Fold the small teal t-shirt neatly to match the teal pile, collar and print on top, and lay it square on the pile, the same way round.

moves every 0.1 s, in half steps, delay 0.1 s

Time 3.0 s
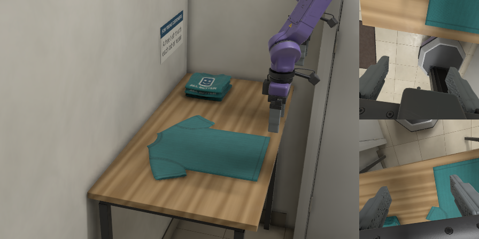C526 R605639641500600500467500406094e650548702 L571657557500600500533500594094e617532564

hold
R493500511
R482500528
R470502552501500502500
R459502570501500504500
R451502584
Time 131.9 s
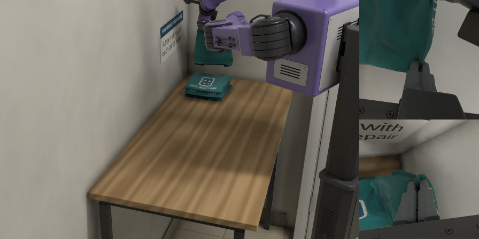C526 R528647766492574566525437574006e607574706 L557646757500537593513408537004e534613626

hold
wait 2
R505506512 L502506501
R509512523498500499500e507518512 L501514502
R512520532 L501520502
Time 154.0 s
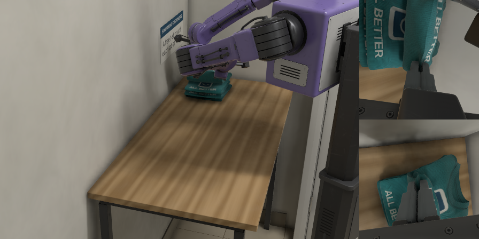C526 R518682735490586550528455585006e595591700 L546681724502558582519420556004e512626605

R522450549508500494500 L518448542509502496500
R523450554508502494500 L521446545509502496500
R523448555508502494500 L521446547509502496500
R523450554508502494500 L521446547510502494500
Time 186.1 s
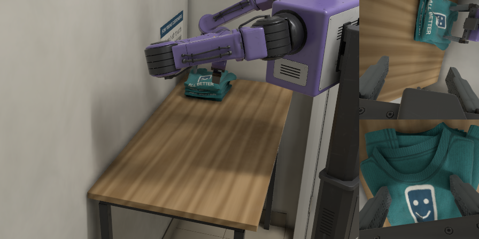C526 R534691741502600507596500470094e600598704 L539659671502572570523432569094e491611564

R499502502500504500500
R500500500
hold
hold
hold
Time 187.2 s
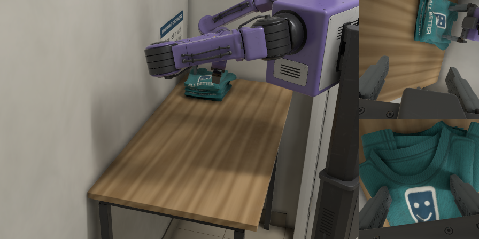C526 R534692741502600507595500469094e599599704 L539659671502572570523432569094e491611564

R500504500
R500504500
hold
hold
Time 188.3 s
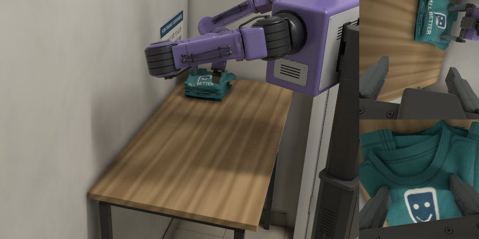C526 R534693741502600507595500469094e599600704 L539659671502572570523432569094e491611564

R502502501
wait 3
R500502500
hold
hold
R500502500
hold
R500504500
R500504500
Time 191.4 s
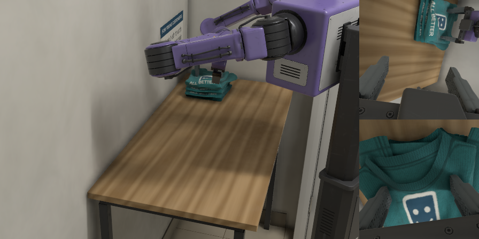C526 R536695745502600507595500469094e600602704 L539659671502572570523432569094e491611564

R505502505
R505502505
R505502505
R505502505
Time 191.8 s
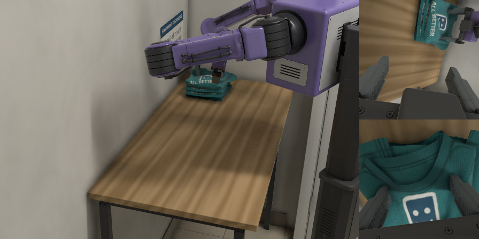C526 R536695745502600507595500469094e600602705 L539659671502572570523432569094e491611564

hold
hold
hold
hold
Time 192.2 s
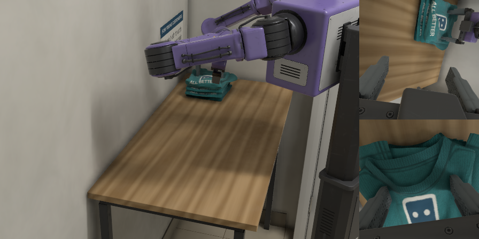C526 R537695746502600507595500469094e601602705 L539659671502572570523432569094e491611564

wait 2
R500490500
R500482500
R500472500
R502466501
R502460501504500499500
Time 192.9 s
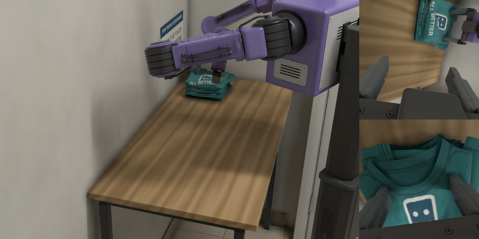C526 R537693746502600507595500469094e601600705 L539659671502572570523432569094e491611564

R500456500507500498500
R501452498511500497500
R501450498514500495500
R501446498514500495500
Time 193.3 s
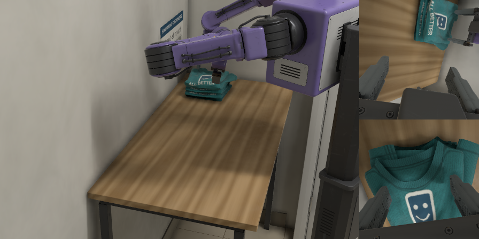C526 R537686746503599511595500469094e602594706 L539659671502572570523432569094e491611564

R502446499514500495500
R502444499514500493500
R502444499514500493500
R502444499516500494500
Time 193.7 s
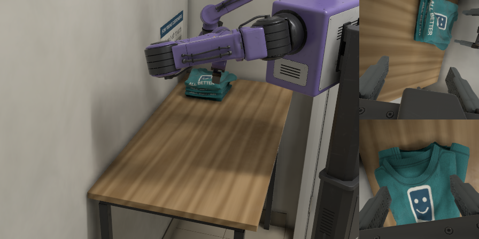C526 R537678746506598519595500469094e602586706 L539659671502572570523432569094e491611564

R501444496516500496500
R503444497516500496500
R503446495514500495500
R503448495512500495500
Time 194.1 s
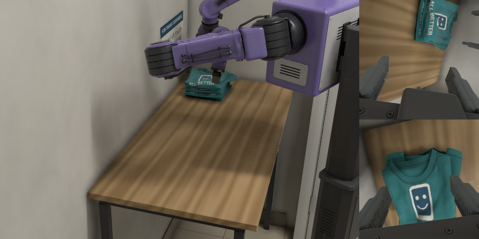C526 R538670745508596527595500469094e602578704 L539659671502572570523432569094e491611564

R503452495512500495500e503466488
R502454494512500495500e503470488
R502456494511500497500
R502460494511500497500
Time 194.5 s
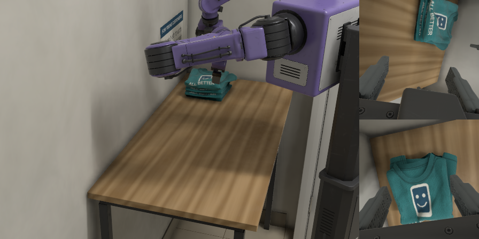C526 R538662745511594533595500469094e602572702 L539659671502572570523432569094e491611564

R502464494509500496500
R502470494507500496500
R502474494507500498500
R501482496
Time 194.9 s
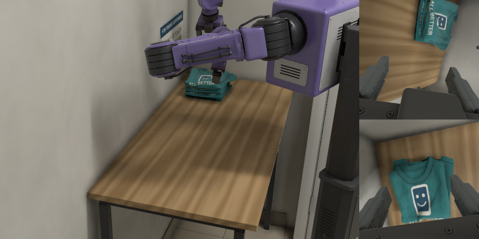C526 R538657744512592537595500469094e602568700 L539659671502572570523432569094e491611564

hold
hold
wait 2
R498506501
R495512503498500499500
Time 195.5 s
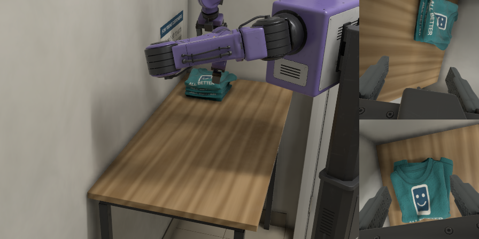C526 R538655743513591539595500469094e602566699 L539659671502572570523432569094e491611564

R495518503496500501500
R493520504494500500496
R493522504493498502500
R493526504493498502500
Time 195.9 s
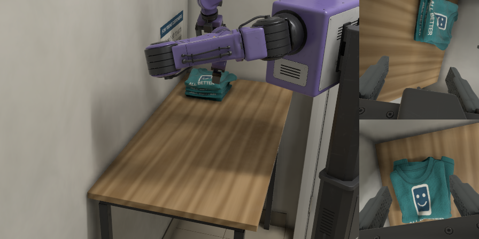C526 R537657744512592537595500469090e602569699 L539659671502572570523432569094e491611564

R490528506493498502500
R490530506493498502497
R490534506491498502500
R490534506491498504500
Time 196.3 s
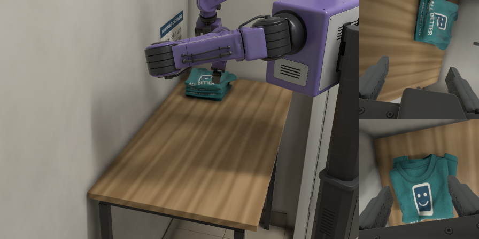C526 R536661745511593534595499470087e601573700 L539659671502572570523432569094e491611564

R492536506491498504500
R493538504491498504496
R491538504491498504500
R491540504491498504500
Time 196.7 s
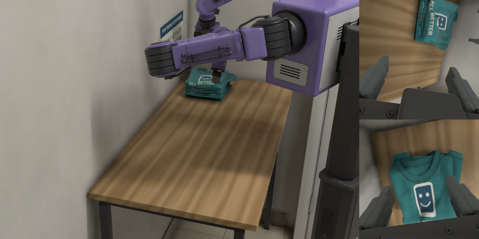C526 R535667745509595529596499471083e600578702 L539659671502572570523432569094e491611564

R489540503491498504500
R491542504491498504496
R491542502489498503500
R493542502489496503500
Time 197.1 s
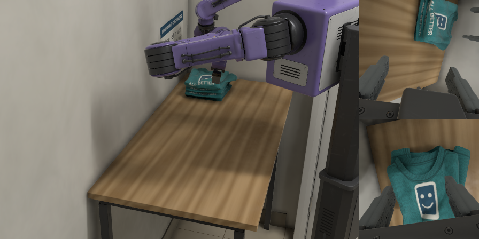C526 R533673746508597525596500472079e599584703 L539659671502572570523432569094e491611564

R493540502489496503500
R493540502491496504496
R494540500491498504500
R494540500491498502500
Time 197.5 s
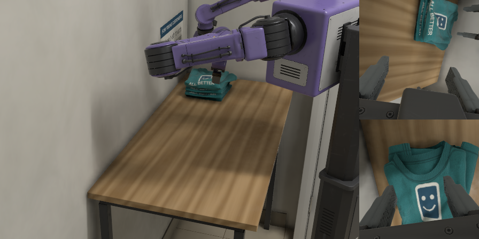C526 R532679746506598519596499474075e598591703 L539659671502572570523432569094e491611564

R496538501491498502500
R498538501491498502496
R498536499491498504500
R498534499491498504500
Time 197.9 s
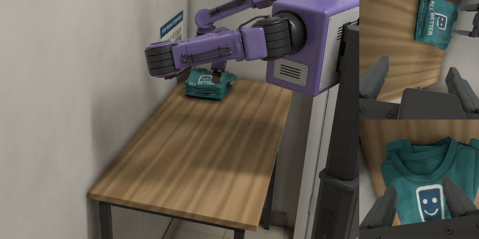C526 R531685747504599514597499475071e597598702 L539659671502572570523432569094e491611564

R498532499
R498530499493498502500
R499528498493498502500
R499526498493498502497
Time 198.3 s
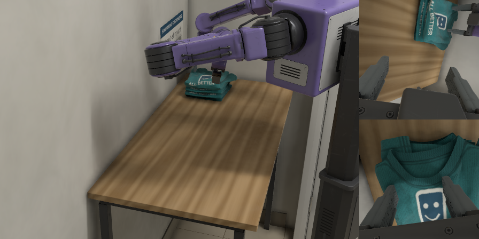C526 R531690746503599510597500476071e596604701 L539659671502572570523432569094e491611564

R498522499
R498520499496498501500
R500514500
hold
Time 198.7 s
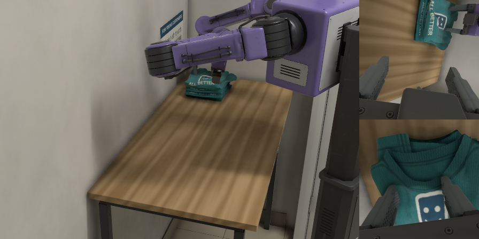C526 R531694746502600506597500477068e594612697 L539659671502572570523432569094e491611564

hold
hold
hold
hold
hold
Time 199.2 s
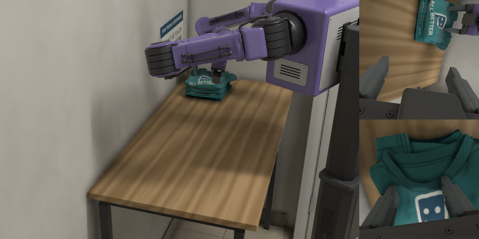C526 R531695746502600506597500477068e594613696 L539659671502572570523432569094e491611564

hold
R502500501500502500500
hold
R504500501500504500500
R504500501500504500500
R506500502500504500500
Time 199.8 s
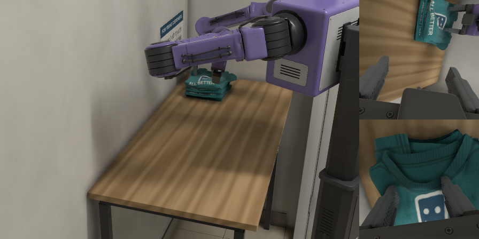C526 R531695746502600506597500476068e594612697 L539659671502572570523432569094e491611564

R506500502500504500500
R508500502500506500500
R508500502500506500500
R508500502500506500500
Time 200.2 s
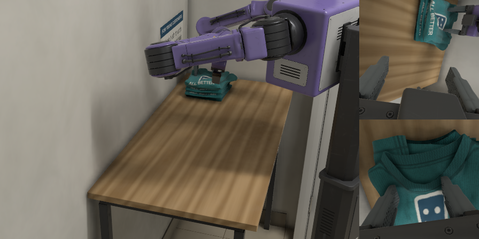C526 R532695747502600506596500473068e595611698 L539659671502572570523432569094e491611564

R508502500500506500500
R508500502500506500500
R510500503500506500500
R510500503500508500500
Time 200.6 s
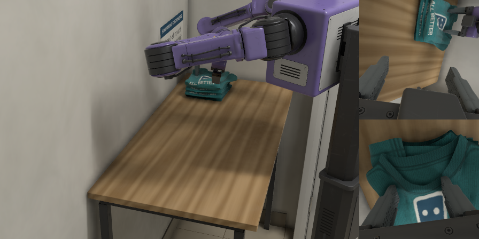C526 R533695747502600506595500470068e596609700 L539659671502572570523432569094e491611564

R510500503500508500500
R508500502500508500500
R508500502500506500500
R508500502500506500500
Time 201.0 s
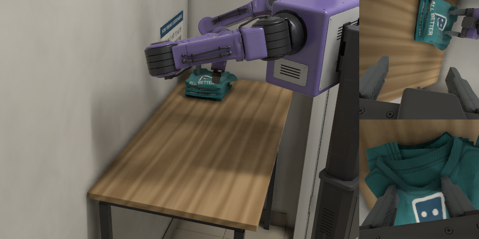C526 R534695747502600506594500466068e597607701 L539659671502572570523432569094e491611564

R508500502500506500500
R508500500500506500500
R508502500500506500500
R508500500
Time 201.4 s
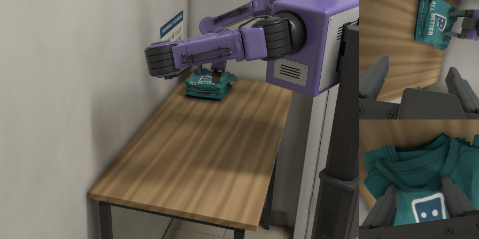C526 R535695747502600506593500463068e598606702 L539659671502572570523432569094e491611564

R506500500500504500500
R506500502500504500500
R506500502
hold
